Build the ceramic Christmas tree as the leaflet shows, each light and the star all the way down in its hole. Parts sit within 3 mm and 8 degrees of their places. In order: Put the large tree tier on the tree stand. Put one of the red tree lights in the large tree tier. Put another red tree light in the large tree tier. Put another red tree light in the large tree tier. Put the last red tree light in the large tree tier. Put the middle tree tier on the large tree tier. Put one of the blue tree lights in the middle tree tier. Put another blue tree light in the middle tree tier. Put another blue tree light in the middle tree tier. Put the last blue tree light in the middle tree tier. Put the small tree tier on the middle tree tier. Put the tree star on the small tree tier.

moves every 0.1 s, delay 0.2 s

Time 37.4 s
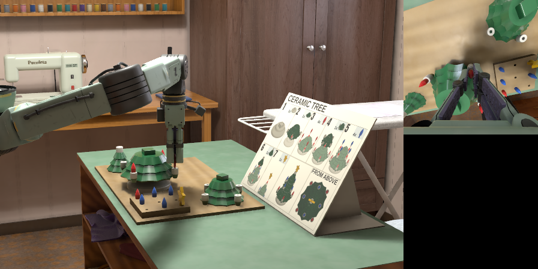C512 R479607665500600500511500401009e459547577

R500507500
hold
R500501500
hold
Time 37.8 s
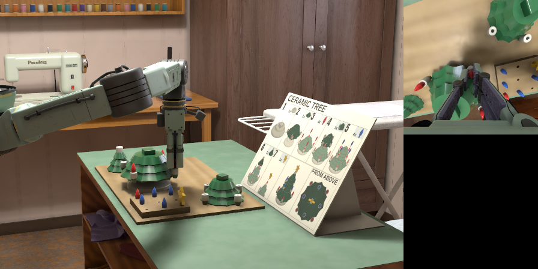C512 R479610665500600500511500401009e460549577

hold
R500500500500500500510
R500500500500500500509
hold
hold
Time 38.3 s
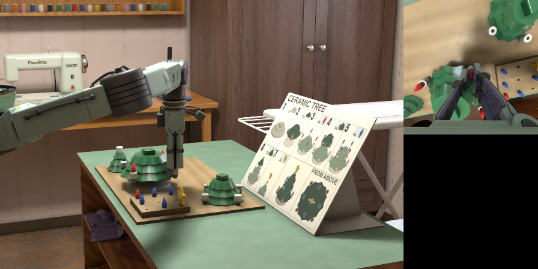C512 R479610665500600500511500401013e460549577

R500497500
R500493500
R500486500
R500480500500501500500
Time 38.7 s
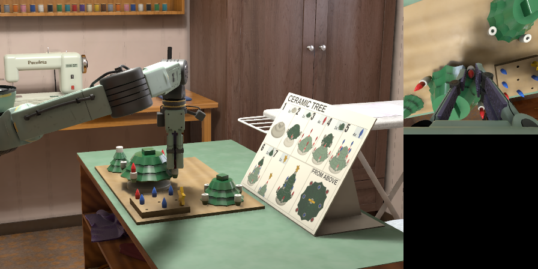C512 R479609665500600500511500401019e460549577

R497480496500503500509
R492486488500505500500
R485496478500508500500
R478505470500512500500e488501467
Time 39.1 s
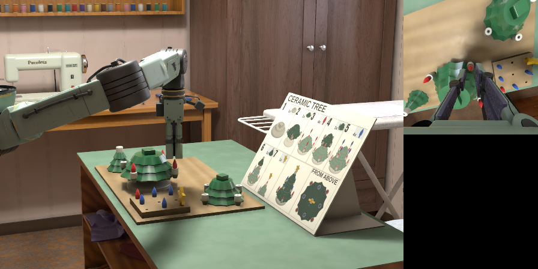C512 R479602664500600500508500400021e458545576

R473513464500514501500e489515461
R472517462500515501500e487518459
R473518463500515501500e483512461
R475516466500513500500e480505466
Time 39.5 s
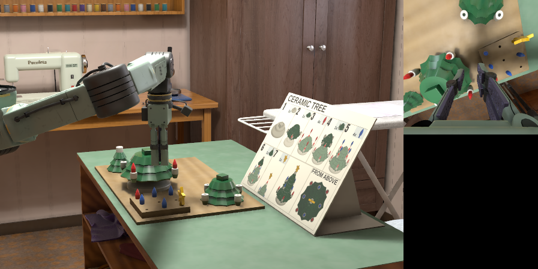C512 R470605650500600500491500400028e454546564

R479513472499511500500e482503473
R484510478499509501500
R488507484500506501500
R492505489500504501500
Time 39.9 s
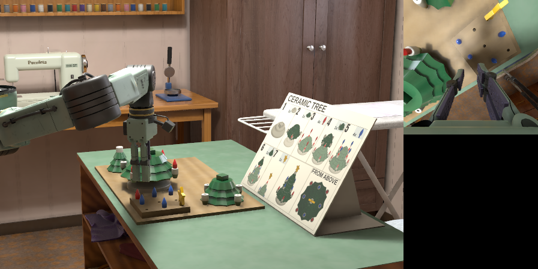C512 R460611637501600500473501404028e447550549

R496503494
hold
hold
hold
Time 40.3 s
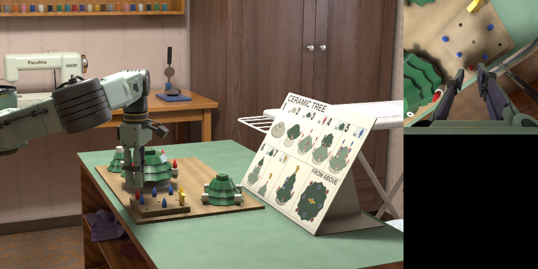C512 R457613633500600500468500405028e443550543

R500506500500501500496
R499513501
R499518501500500500500
R499518501
R500515500
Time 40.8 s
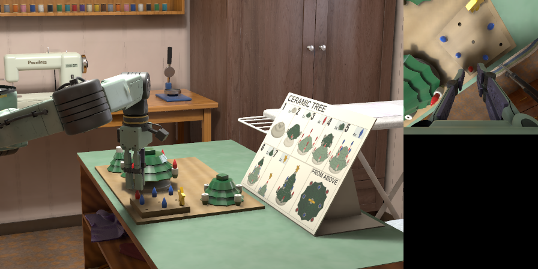C512 R457615633500600500467500405024e443551544

R500509500
R500504500
hold
hold
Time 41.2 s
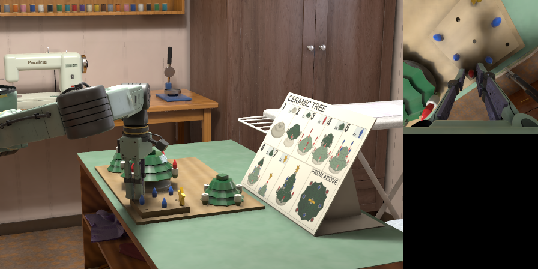C512 R457622633500600500468500405024e445554544

R500500499500500500476
hold
hold
hold
hold
